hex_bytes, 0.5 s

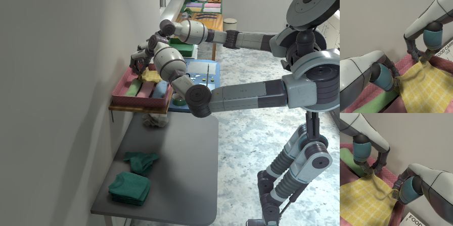R -163 739 1673, -13 99 -10, -98 -14 -11, 0, tips 23 51 151, 31 69 154, 6 68 153. L -183 739 1550, -9 99 13, 91 14 -39, 0, tips 22 -51 151, 30 -70 154, 6 -67 152. Base. Camera 1892, -1 56 83, 100 1 0

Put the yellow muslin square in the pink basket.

7D486D88D82080E7FDFFF8008008008008008008008008007D57908827CE8087FDFFF8087EF7F78018107FB800800800800800800
